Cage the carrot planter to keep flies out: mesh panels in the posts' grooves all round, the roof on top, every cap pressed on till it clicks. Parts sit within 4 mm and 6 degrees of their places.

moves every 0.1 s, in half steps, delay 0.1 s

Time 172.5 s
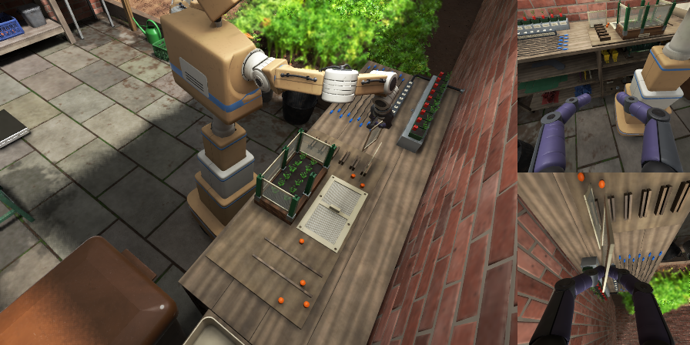C552 R637685464537587533433500575000t500496644i500509645e563608418 L478708643558551436426500433038t500528646i500473646e404642641

B546523442
B545523443
B540521449
B535519455
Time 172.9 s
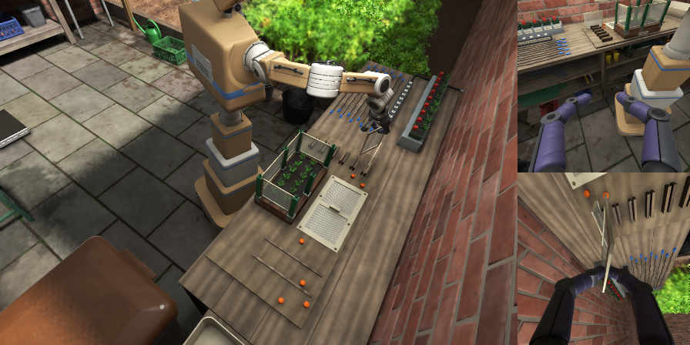C552 R634685456542587526447500585000t500496644i500509645e553608423 L507708659546551427416500446038t500528646i500473646e434642670

B529516462
B523512471
R495498494 B516509480
B507504490
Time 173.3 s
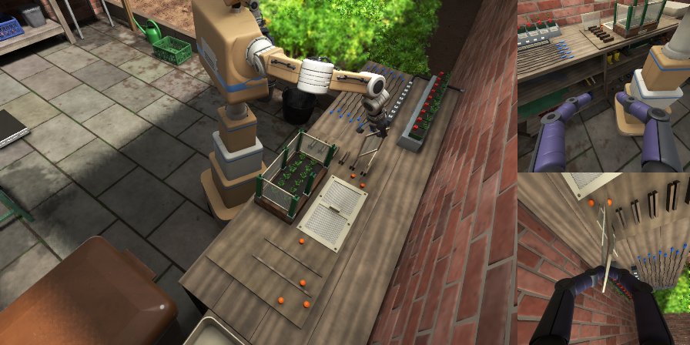C552 R631685451545587522456500590000t500496644i500509645e545608427 L527708667538551423410500456038t500528646i500473646e459642688

hold
hold
hold
hold
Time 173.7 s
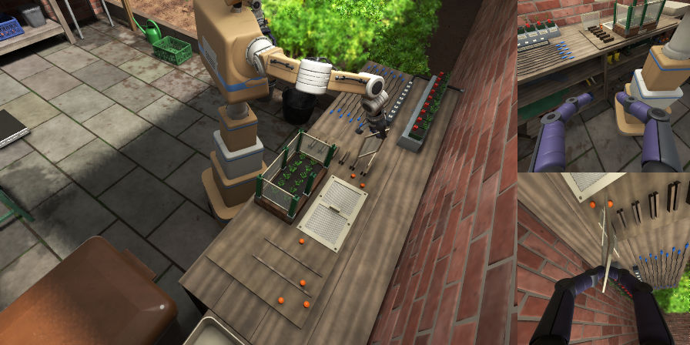C552 R631685449545587522457500590000t500496644i500509645e545608427 L527708666538551423410500456038t500528646i500473646e460642688

hold
hold
hold
hold
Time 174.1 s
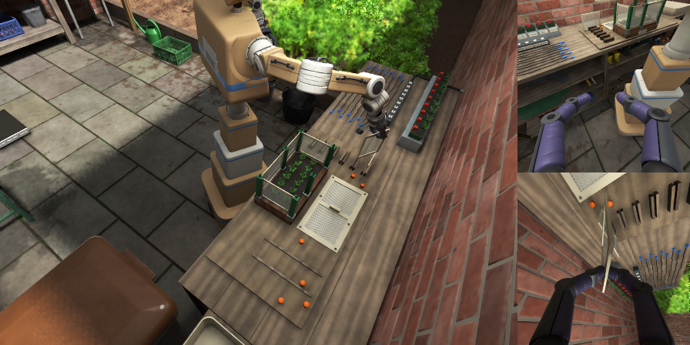C552 R631685450545587521457500590000t500496644i500509645e545608427 L528708667538551423410500456038t500528646i500473646e460642688

R486494493497496503500
R474490486494492505500
R451482471488486508500t500532476i500452456
R430476460484480512500
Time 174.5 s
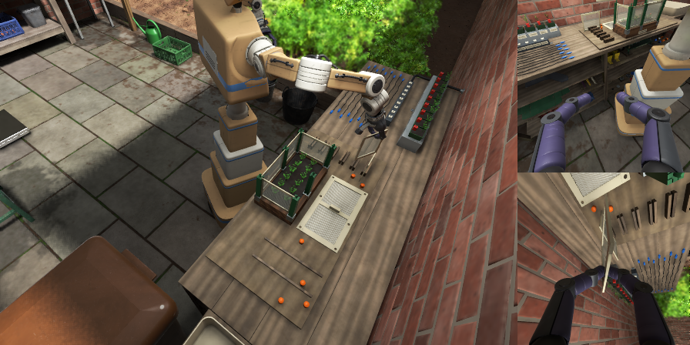C552 R626683446541589520452503588000t500496644i500509645e543604428 L528708666538551423410500456038t500528646i500473646e460642688

R413470449485474516500
R400470441487472519500
R397468436492472518500
R398470438498474515500
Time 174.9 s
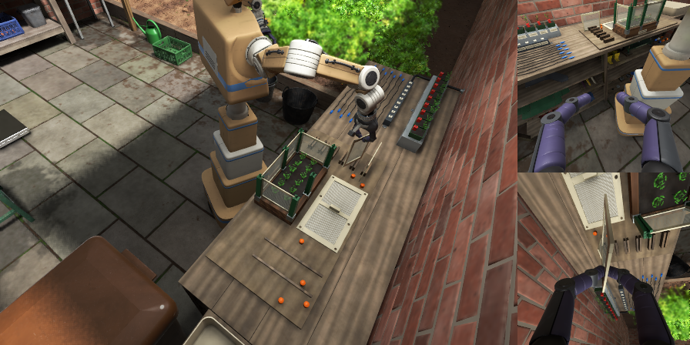C552 R606678435527595518436504576000t500496644i500509645e532594429 L527708666538551423410500456038t500528646i500473646e460642688

R395474435502476511500
R394476433508478509500
R394478433512480505500
R394482433514482501500
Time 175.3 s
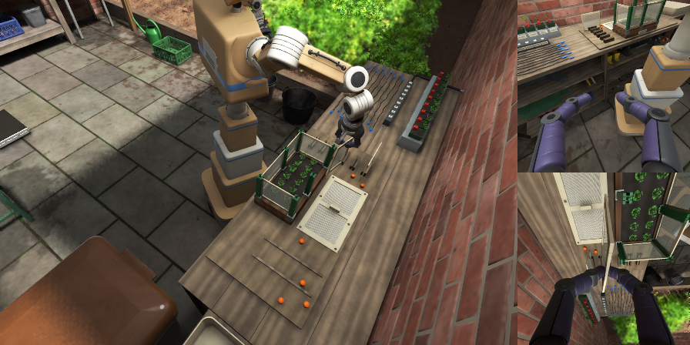C552 R584673421518595526424497565000t500496644i500509645e521589431 L527708666538551423410500456038t500528646i500473646e460642688

R394488433517484495500
R394496433518486490500
R405510443516490488500
R421522452514494488500
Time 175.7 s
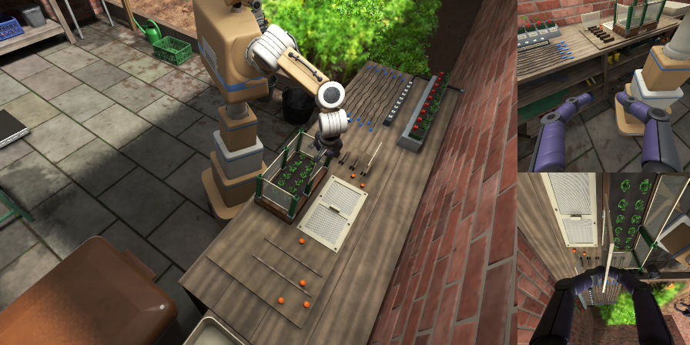C552 R563673408522589540418495557000t500496644i500509645e513591429 L527708666538551423410500456038t500528646i500473646e460642688

R450528470509496492500
R478526487505498496500
R493514498
R497502500
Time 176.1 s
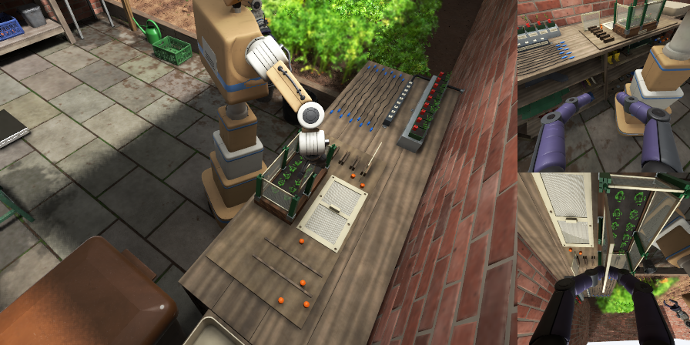C552 R557678404525586544417495555000t500496644i500509645e511595426 L528708666538551423410500456038t500528646i500473646e461642688

hold
hold
R497498500
R498502501
R500508500500498500500
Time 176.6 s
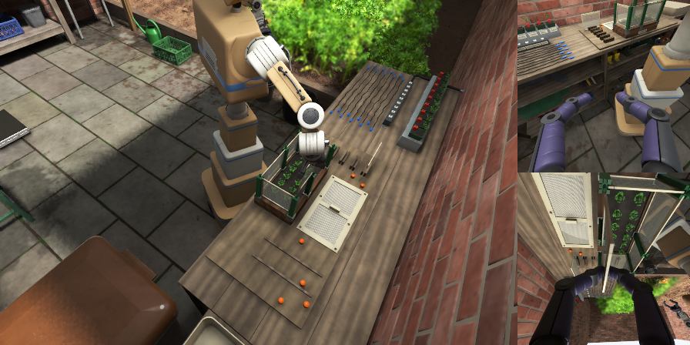C552 R557678404524586544417495555000t500496644i500509645e511595426 L528708666538551423410500456038t500528646i500473646e461642688

R500510500
R499508498
R497508500
R497508500
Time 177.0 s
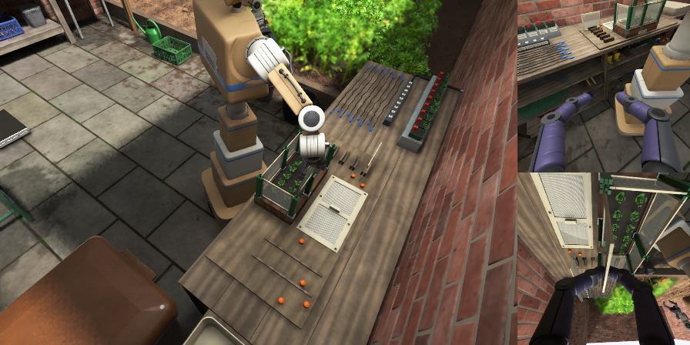C552 R557680404524586544416495554000t500496644i500509645e511596425 L528708666538551423410500456038t500528646i500473646e461642688

R497510500
R497510500
R497508500
R497508500
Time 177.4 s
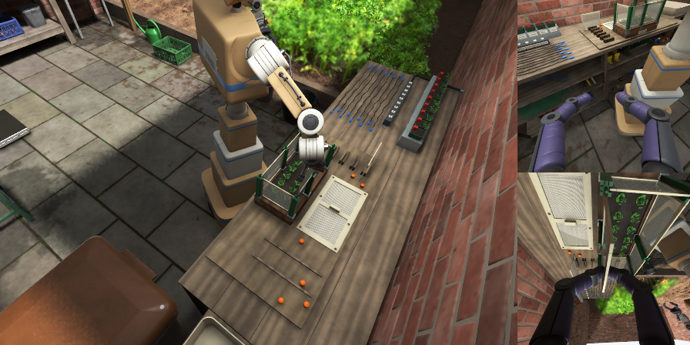C552 R557683404524586544416495555000t500496644i500509645e511598425 L528708666538551423410500456038t500528646i500473646e461642688

R497508500
R497508500
R497508500
R497508500
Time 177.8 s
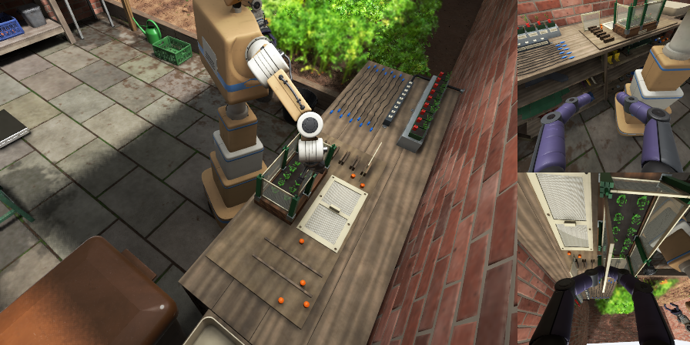C552 R557685404524586544416495555000t500496644i500509645e512600424 L528708666538551423410500456038t500528646i500473646e461642688

R497504500
hold
hold
R497510503
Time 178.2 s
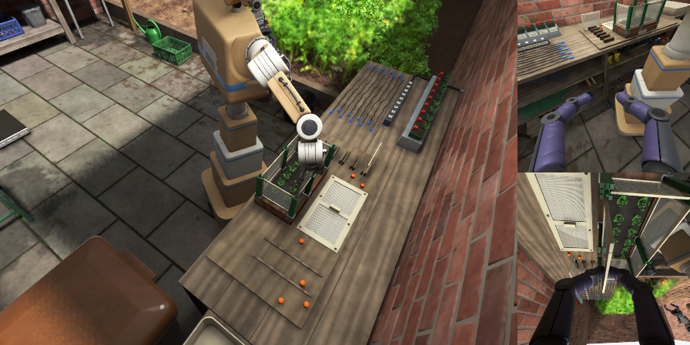C552 R557686404524586544416495555000t500496644i500509645e512600424 L528708666538551423410500456038t500528646i500473646e461642688

R498526501
R497546500
R497562500
R497570500
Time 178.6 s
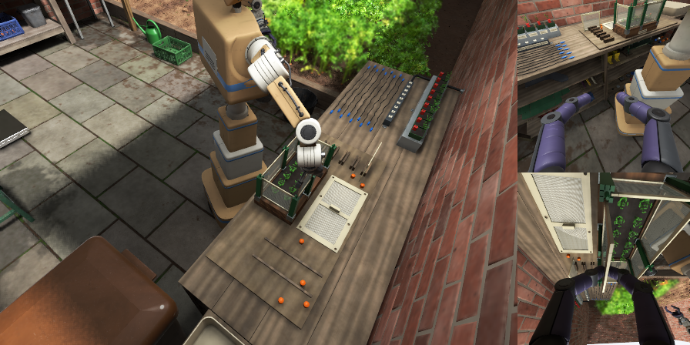C552 R557692404524586544416495555000t500496644i500509645e512603422 L527708666538551423410500456038t500528646i500473646e461642688

R497570500
R497568500
R497566500t500532477i500452455
R497550500
